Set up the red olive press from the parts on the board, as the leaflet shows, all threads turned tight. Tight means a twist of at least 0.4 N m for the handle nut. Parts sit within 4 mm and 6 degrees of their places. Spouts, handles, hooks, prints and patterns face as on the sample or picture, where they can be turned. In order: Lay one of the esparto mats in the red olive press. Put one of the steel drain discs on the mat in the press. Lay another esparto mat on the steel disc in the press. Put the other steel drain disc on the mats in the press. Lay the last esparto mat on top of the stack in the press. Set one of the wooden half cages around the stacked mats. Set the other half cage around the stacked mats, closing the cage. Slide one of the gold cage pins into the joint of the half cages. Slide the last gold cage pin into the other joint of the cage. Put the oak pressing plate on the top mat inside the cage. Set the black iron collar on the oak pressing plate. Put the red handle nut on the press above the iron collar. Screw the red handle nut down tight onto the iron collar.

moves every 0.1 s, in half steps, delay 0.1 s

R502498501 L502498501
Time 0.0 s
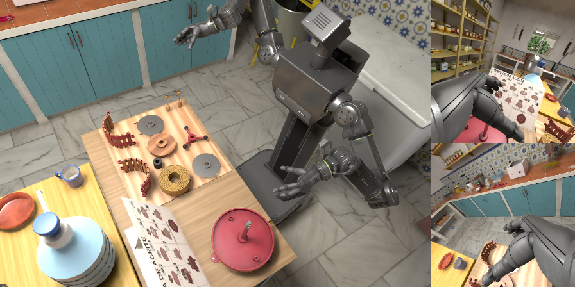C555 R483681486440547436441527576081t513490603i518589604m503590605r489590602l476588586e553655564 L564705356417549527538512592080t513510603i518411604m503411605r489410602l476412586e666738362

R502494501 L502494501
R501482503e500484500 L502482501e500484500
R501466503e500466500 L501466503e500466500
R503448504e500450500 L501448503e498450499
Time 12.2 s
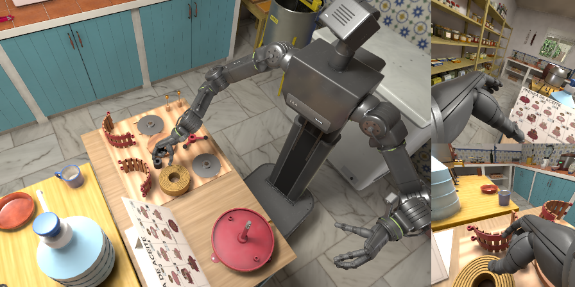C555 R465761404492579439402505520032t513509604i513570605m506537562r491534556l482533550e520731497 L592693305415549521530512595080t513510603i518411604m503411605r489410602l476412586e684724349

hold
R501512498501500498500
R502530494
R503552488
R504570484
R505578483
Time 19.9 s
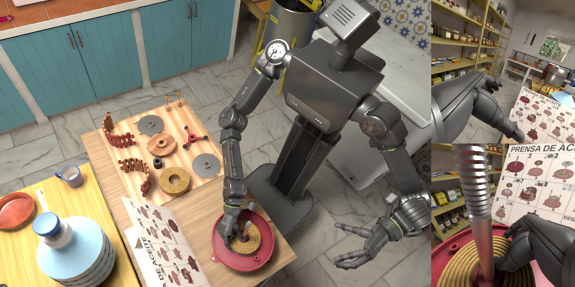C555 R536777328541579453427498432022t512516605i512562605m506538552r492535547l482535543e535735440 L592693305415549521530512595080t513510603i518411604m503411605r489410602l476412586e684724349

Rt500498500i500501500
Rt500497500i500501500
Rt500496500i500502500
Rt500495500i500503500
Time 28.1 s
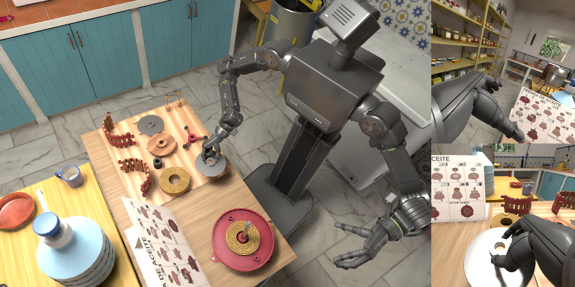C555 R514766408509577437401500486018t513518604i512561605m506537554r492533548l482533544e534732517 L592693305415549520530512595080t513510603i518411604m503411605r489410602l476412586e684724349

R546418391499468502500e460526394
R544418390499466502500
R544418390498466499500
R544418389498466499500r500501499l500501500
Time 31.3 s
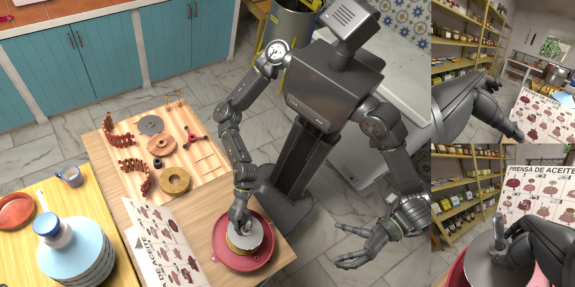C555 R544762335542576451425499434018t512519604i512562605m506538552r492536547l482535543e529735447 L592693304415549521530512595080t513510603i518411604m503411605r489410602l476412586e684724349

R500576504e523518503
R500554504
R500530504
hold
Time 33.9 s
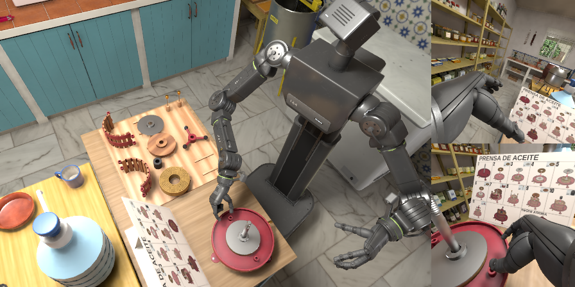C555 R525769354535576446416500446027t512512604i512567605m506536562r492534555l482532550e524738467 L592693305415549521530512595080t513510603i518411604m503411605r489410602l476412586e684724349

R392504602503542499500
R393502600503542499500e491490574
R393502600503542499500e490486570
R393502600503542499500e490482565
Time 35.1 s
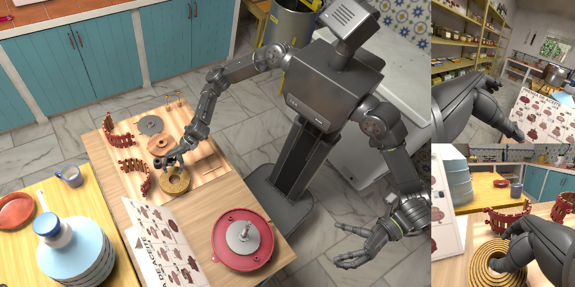C555 R473770400497578438401505511027t512512604i512567605m506536562r492533556l482532550e521732497 L592693305415549521530512595080t513510603i518411604m503411605r489410602l476412586e684724349

R471500529
hold
hold
hold
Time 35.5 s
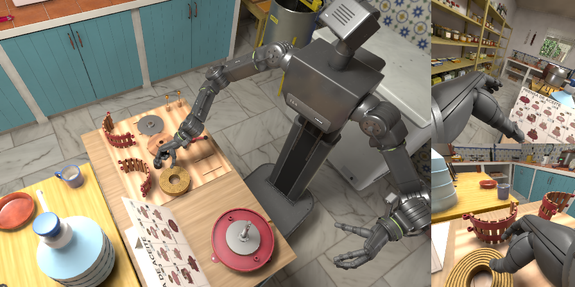C555 R466771406492579439402505520027t512512604i512567605m506536562r492533556l482532550e520731499 L592693305415549521530512595080t513510603i518411604m503411605r489410602l476412586e684724349

hold
R500508496t500497500i500503500
R499518487
R497536477i500503500
R494548472501500498500
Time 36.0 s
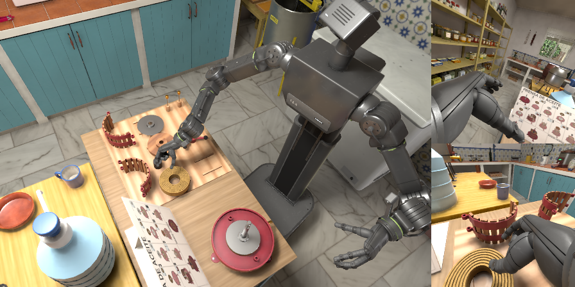C555 R466772405491579439402505520030t512510604i512569605m506536562r492533556l482532550e521731498 L592693305415549521530512595080t513510603i518411604m503411605r489410602l476412586e684724349

R496556474
R498556480
R498548488
R500538494
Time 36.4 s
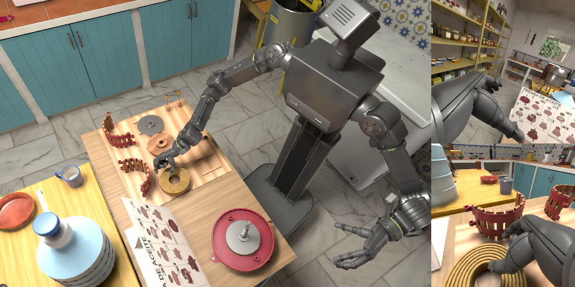C555 R465780401492579440402506520031t512509604i512570605m506536562r492533556l482532550e522735492 L592693304415549520530512595080t513510603i518411604m503411605r489410602l476412586e684724349

R501524498
hold
hold
hold
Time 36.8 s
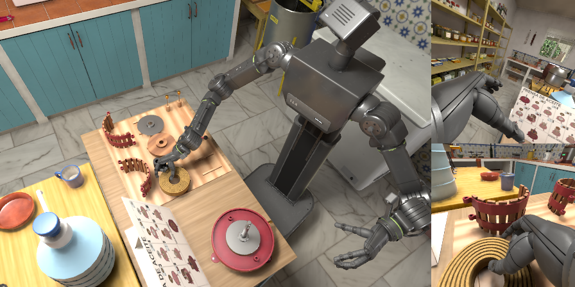C555 R465785400492579439402506520031t512509604i512570605m506536562r492533556l482532550e524737490 L592693305415549521530512595080t513510603i518411604m503411605r489410602l476412586e684724349

hold
Rt500504500i500498500
Rt500506500i500495500
hold
Rt500504500i500495500
Rt500504500i500495500
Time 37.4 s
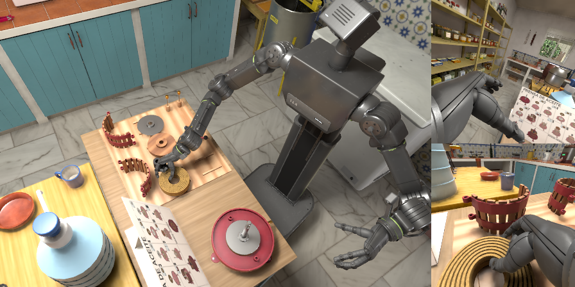C555 R465785400492579440402506520025t512513604i512566605m506536562r492533556l482532550e524737490 L592693305415549521530512595080t513510603i518411604m503411605r489410602l476412586e684724349

Rt500504500i500494500
Rt501502500i501497500
Rt501508499i501492498m500500498r500501498l500501499
Rt501514498i502486497m500500497r500500497l500500498
Rt501515497i502486497
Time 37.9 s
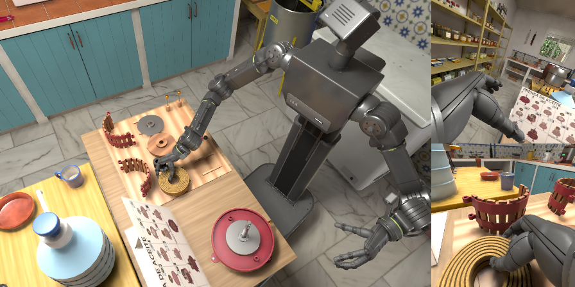C555 R465785400492579440402506520022t513515604i513562605m506536561r492534555l482533549e524737490 L592693305415549521530512595080t513510603i518411604m503411605r489410602l476412586e684724349

R501496503t501516497i502485497m500500497r500500498l501500498
R502482501m500500497r500500498l501500498
R503464499r500500498e486488507
R515442485498494499500m500500497r500500498l500500498e482482508
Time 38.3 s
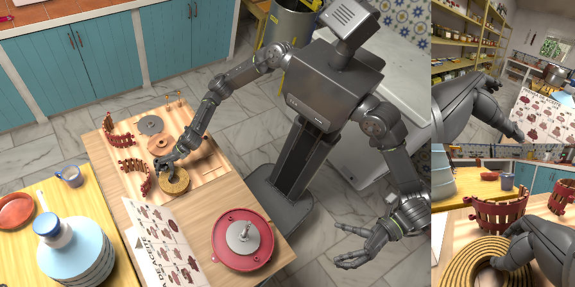C555 R465784400492579440402506521021t512516604i513562605m506536557r492534552l483533547e524737490 L592693305415549521530512595080t513510603i518411604m503411605r489410602l476412586e684724349

R532426470498486499500e479478504
R555418447498476499500m500500497r500500498l500500498e479480493
R571418430500468500500
R579420420500462500500t502516497m500501498r500500498l500501499
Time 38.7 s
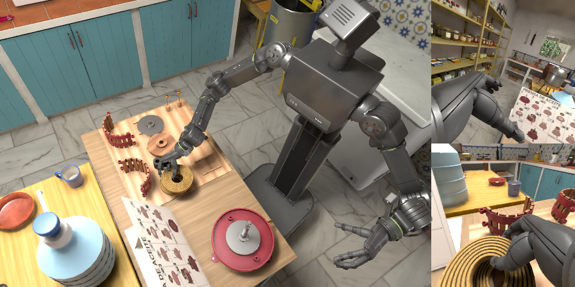C555 R470773394497579439401506513021t512516604i513562605m506536554r492533550l482533545e521734490 L592693305415549520530512595080t513510603i518411604m503411605r489410602l476412586e684724349

R584422414500460500500
R585420412500458500500
R586422413500458500500e479484446
R586422413498460499500r500501499l500501499e479482441
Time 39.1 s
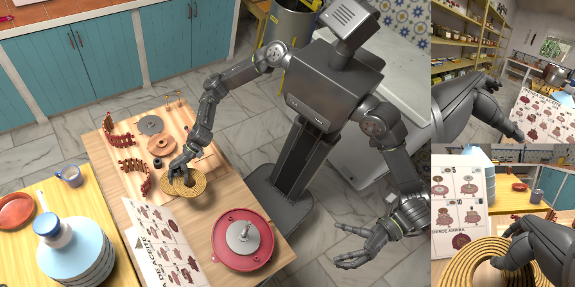C555 R484761381510579440401506491021t512516604i513562605m506537553r492533549l482534544e518732485 L592693305415549520530512595080t513510603i518411604m503411605r489410602l476412586e684724349

R586422413498460499500e480480433
R586420413498460499500e483478426
R586420413500458500500e486476420
R586422413500458500500t503516497r499501499e490474416
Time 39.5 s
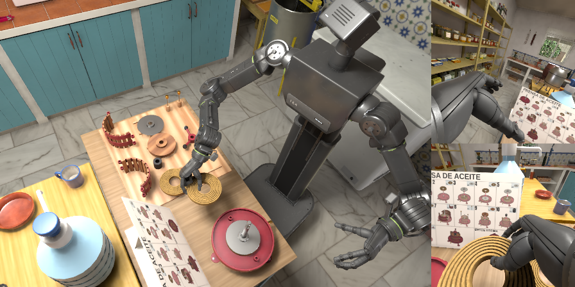C555 R498749366523579443405506470021t512516605i513562605m506537553r492534548l482535543e515730475 L592693305415549520530512595080t513510603i518411604m503411605r489410602l476412586e684724349

R587424411498460499500e494472411
R590432410498462499500e503472406
R593442407497464501500e511472401
R597460402499468502500e521474398
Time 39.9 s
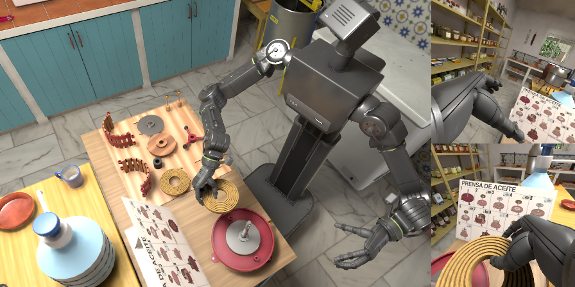C555 R512737352535579449414506450021t513516605i513562605m506537553r491535547l482535543e514725461 L592693304415549520530512595080t513510603i518411604m503411605r489410602l476412586e684724349

R599476403500470500500
R595490408500476500500
R585500416498480499500
R566504435498486499500
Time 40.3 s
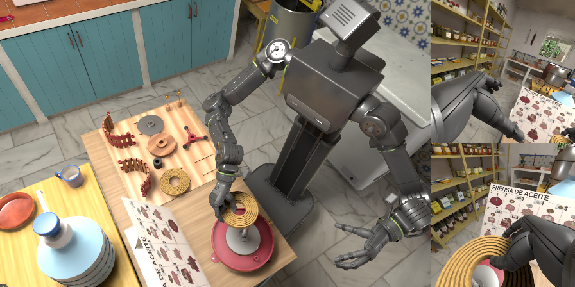C555 R528734336542579456423506437021t513516605i513562605m506537553r491535547l482535543e518722444 L592693304415549520530512595080t513510603i518411604m503411605r489410602l476412586e684724349

R547504455
R528502475498496499500
hold
hold
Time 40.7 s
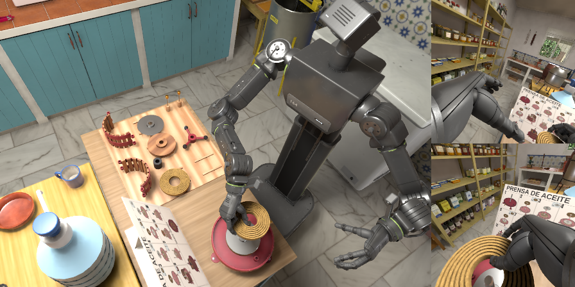C555 R536735328544579457426506433021t513516605i513562605m506537553r491535547l482535543e523721436 L592693304415549521530512595080t513510603i518411604m503411605r489410602l476412586e684724349

hold
hold
R500512504499500502500
R498528506
R498554506
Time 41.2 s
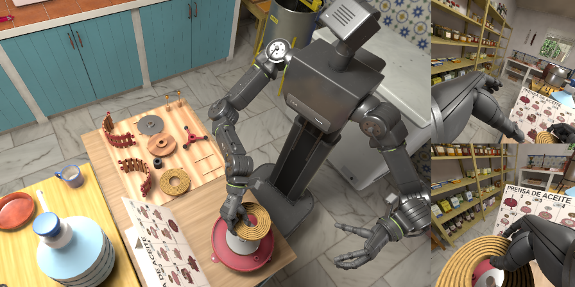C555 R536735328544579457426505433021t514516605i513562605m506537553r491535547l482535543e524721435 L592693304415549521530512595080t513510603i518411604m503411605r489410602l476412586e684724349

R498576504502500501500
R498600504
R501612503e523534512
R500618504e524534510
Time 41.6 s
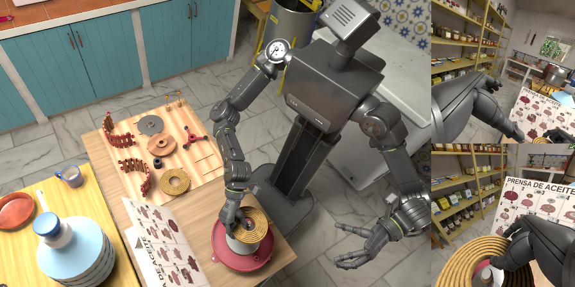C555 R535746328544579458426505433021t514516605i513562605m506537553r491535547l482535543e526725437 L592693304415549521530512595080t513510603i518411604m503411605r489410602l476412586e684724349

R502610505497500501500e525532508
R504594506496500505500
R506574507492500508500
R508556508492500510500
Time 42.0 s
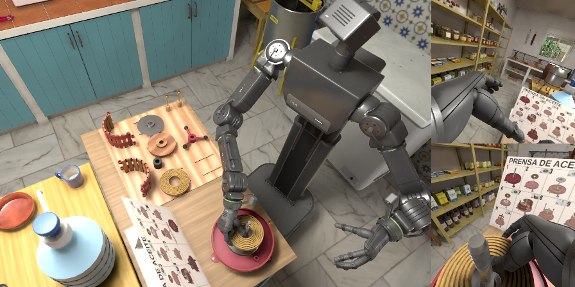C555 R536764328543579457426504433021t514516605i513562605m506537553r491535547l482535543e530730439 L592693304415549521530512595080t513510603i518411604m503411605r489410602l476412586e684724349

R508542508492500510500
R506526507
hold
hold
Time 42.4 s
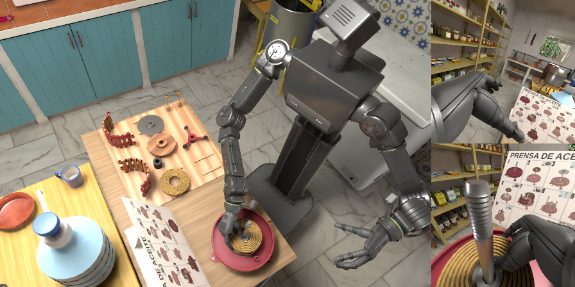C555 R536772329540579454426498433021t513516605i513563605m506537553r491535547l482535543e533734441 L592693304415549521530512595080t513510603i518411604m503411605r489410602l476412586e684724349

hold
hold
R502500501t500508499i500492499
R500500500t500499500i500499500
Ri500501500
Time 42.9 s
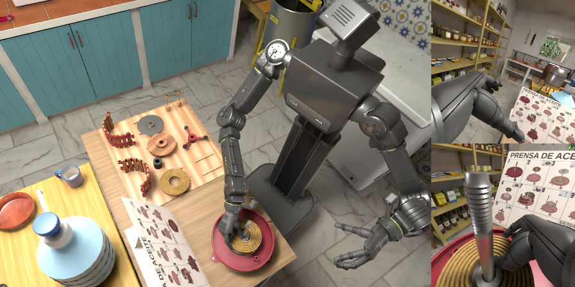C555 R536772329539579454426497432021t513517605i513563606m506537553r491535547l482535543e533735441 L592693305415549521530512595080t513510603i518411604m503411605r489410602l476412586e684724349

Rt500498500i500501500
Rt500497500i500501500
Rt500496500i500502500
Rt500495500i501503500
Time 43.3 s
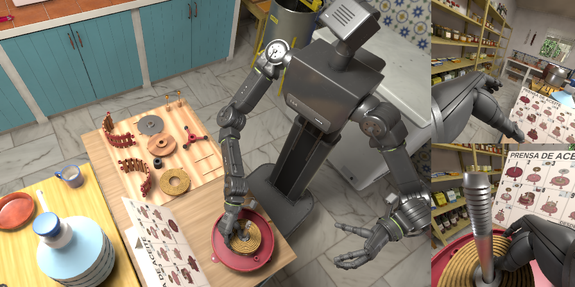C555 R536772328539579454426497432023t513516605i513566606m506537553r491535547l482535543e533734440 L592693305415549521530512595080t513510603i518411604m503411605r489410602l476412586e684724349

Rt500494500
R503498503t500494500i501500500
R501484503t500493500i500499500
R500466504
